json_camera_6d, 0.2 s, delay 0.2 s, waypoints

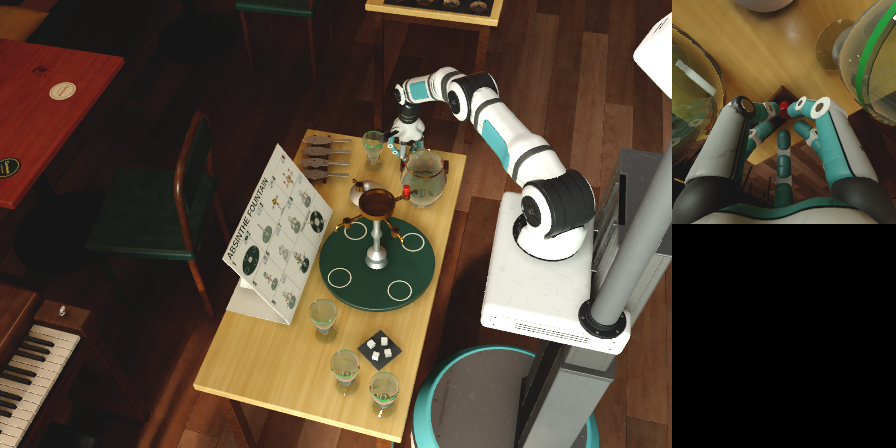R 227 -230 2140, 5 62 78, 32 -75 58, 27, tips 0 -22 147, 20 -6 146, 13 17 146, -13 17 146, -21 -7 146. Base. Camera 1609, -5 -62 -78
{"arm": {"position": [0.227, -0.230, 2.140], "rotation": [-0.945, -0.224, 0.238, 0.323, -0.748, 0.579], "gripper": 0.027, "thumb": [0.000, -0.022, 0.147], "index": [0.020, -0.006, 0.146], "middle": [0.013, 0.017, 0.146], "ring": [-0.013, 0.017, 0.146], "little": [-0.021, -0.007, 0.146]}, "base": [0.000, 0.000, 0.000]}

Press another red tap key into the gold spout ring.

{"arm": {"position": [0.229, -0.214, 2.163], "rotation": [-0.943, -0.229, 0.240, 0.329, -0.747, 0.578], "gripper": 0.027, "thumb": [0.000, -0.022, 0.146], "index": [0.020, -0.006, 0.146], "middle": [0.013, 0.018, 0.146], "ring": [-0.013, 0.018, 0.146], "little": [-0.021, -0.007, 0.146]}, "base": [0.000, -0.001, 0.000]}
